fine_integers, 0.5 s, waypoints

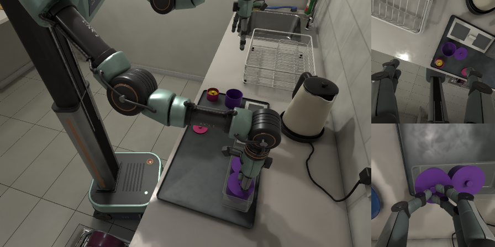R 574 -460 110, -1 0 -100, 31 95 0, 1, tips 0 -11 146, 12 11 147, -12 2 144. L 619 88 291, 0 0 -100, 0 -100 0, 126, tips 0 75 145, 12 -74 147, -12 -74 147. Base. Camera 401 -802 726, 0 69 -73, 100 0 0
57436,-46029,11042,-4904,-30904,15,83,0,-1130,14565,1152,1129,14734,-1151,197,14437,61888,8774,29096,-31396,-6,32,12610,0,7514,14545,1152,-7409,14653,-1151,-7408,14653,0,0,0

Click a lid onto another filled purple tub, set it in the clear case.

57366,-46011,8695,-4914,-30934,37,19,0,-444,14300,1151,100,14318,-1151,184,14438,61856,8779,29098,-31392,-6,38,12610,0,7516,14543,1151,-7410,14652,-1152,-7410,14652,2,-6,-4
